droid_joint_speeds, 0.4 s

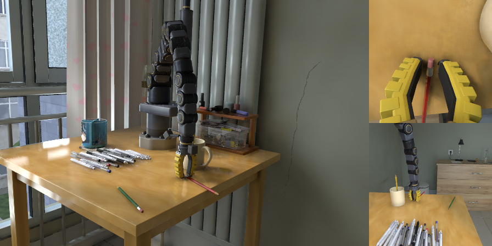R joints -62 19 8 26 -25 7 -1, 221 329 18, 0 0 -100, -96 29 0, 19. Camera 959 904 347, -77 -61 -18, -63 78 4

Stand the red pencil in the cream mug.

[0.00, 0.01, -0.01, 0.00, 0.00, -0.01, 0.01, 0.89]
